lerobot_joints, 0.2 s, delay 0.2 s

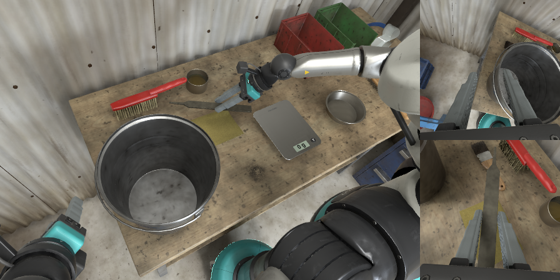R joints 75 37 -99 88 -92 32 -12, 500 -9 1051, 30 57 -76, 87 -49 -2, 25. L joints -30 55 78 123 -92 101 28, 272 447 1282, 63 -9 -77, 31 -88 36, 42. Torso joints 439. Camera 74 352 1758, 40 -33 -86, -49 -87 11
{"right_j1.pos": 75.4, "right_j2.pos": 36.7, "right_j3.pos": -99.2, "right_j4.pos": 88.4, "right_j5.pos": -92.3, "right_j6.pos": 32.2, "right_j7.pos": -11.9, "right_grip.pos": 31, "left_j1.pos": -30.3, "left_j2.pos": 55.3, "left_j3.pos": 78.3, "left_j4.pos": 123.2, "left_j5.pos": -91.8, "left_j6.pos": 100.7, "left_j7.pos": 27.9, "left_grip.pos": 52, "t1.pos": 439.0}

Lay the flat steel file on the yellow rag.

{"right_j1.pos": 61.6, "right_j2.pos": 29.5, "right_j3.pos": -94.7, "right_j4.pos": 69.7, "right_j5.pos": -80.8, "right_j6.pos": 28.6, "right_j7.pos": -38.4, "right_grip.pos": 0, "left_j1.pos": -30.4, "left_j2.pos": 55.2, "left_j3.pos": 78.3, "left_j4.pos": 123.2, "left_j5.pos": -91.8, "left_j6.pos": 100.7, "left_j7.pos": 27.8, "left_grip.pos": 52, "t1.pos": 439.0}
